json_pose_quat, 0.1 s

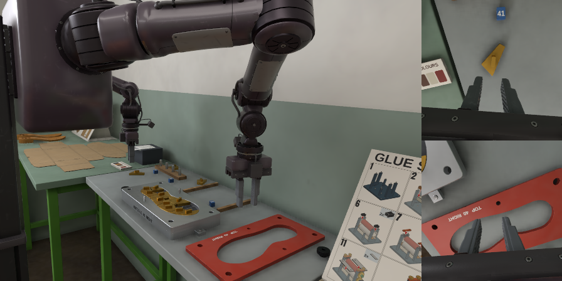R 429 -244 95, 0 0 -100, 95 -32 0, 31. L 388 407 72, 0 0 -100, -27 -96 0, 28. Base. Camera -118 -775 399, 61 77 -19, 79 -61 3
{"right": {"position": [0.429, -0.244, 0.095], "rotation": [0.002, 0.811, 0.585, 0.000], "gripper": 0.031}, "left": {"position": [0.388, 0.407, 0.072], "rotation": [0.001, -0.991, 0.137, 0.000], "gripper": 0.028}, "base": [0.000, 0.000, 0.000]}

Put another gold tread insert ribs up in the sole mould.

{"left": {"position": [0.400, 0.403, 0.057]}}
